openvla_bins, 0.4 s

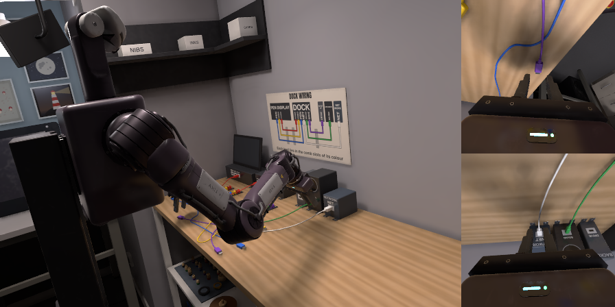R 291 174 1132, 57 71 42, -49 -11 86, 21. L -224 238 1390, -14 89 44, -63 26 -73, 34. Base. Camera 554, -15 -96 -22

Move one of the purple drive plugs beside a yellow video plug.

128 128 128 128 128 128 48 132 151 133 130 137 130 78 128 128 128
